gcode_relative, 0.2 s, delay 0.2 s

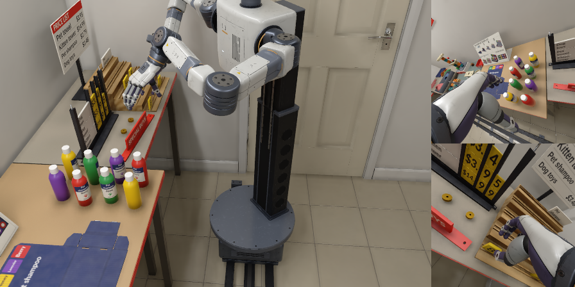R 315 -471 880, 0 0 -100, 80 -59 0, 35, tips 15 21 125, 23 72 125, 6 72 125, -10 40 66, -22 39 60. L 502 13 1148, 0 0 -100, -100 0 0, 96, tips 15 12 123, 21 -106 124, 4 -106 125, -13 -107 122, -28 -104 102. Base. Camera 884 1160 1855, -40 -69 -61, -86 52 -2

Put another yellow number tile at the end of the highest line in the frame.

G4 P0
